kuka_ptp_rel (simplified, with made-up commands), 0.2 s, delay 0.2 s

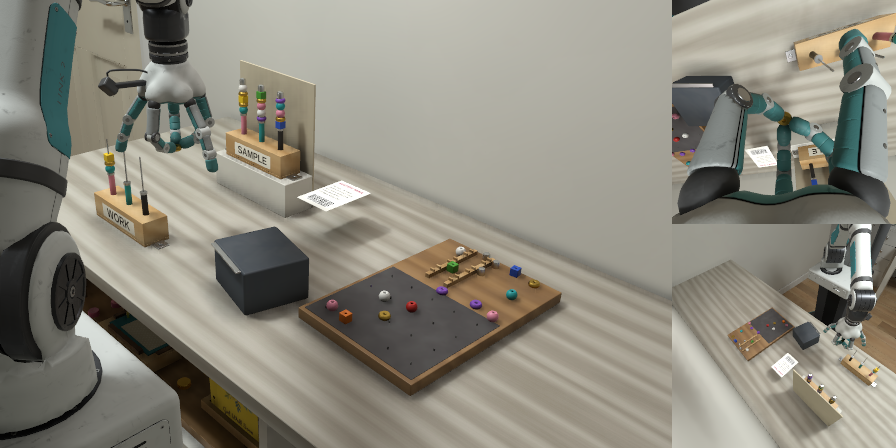R joints -43 29 86 0 65 22, 495 398 181, 0 -1 -100, 94 35 0, 13, tips 0 -14 132, 89 -29 145, 9 12 132, -9 12 132, -89 -29 145. Torso joints 615. Base. Camera -110 -565 622, 64 62 -46, 71 -70 3

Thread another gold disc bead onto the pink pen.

PTP_REL {A1 -3.69, A2 5.97, A3 -9.10, A4 0.11, A5 3.20, A6 9.97}
GRIP(0.0)
